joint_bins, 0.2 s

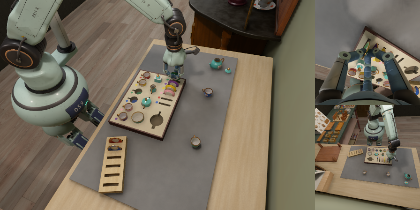R joints -25 35 95 -3 43 117, 466 233 84, -1 2 -100, -1 -100 -2, 1, tips 0 -10 146, 5 5 145, -7 5 145. Torso joints 280. Base. Camera 660 -344 682, -28 53 -80, 93 36 -8

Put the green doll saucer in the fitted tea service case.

128 130 128 128 126 128 0 128 128 128 128 128 128 128 128 128 128 128 128 128
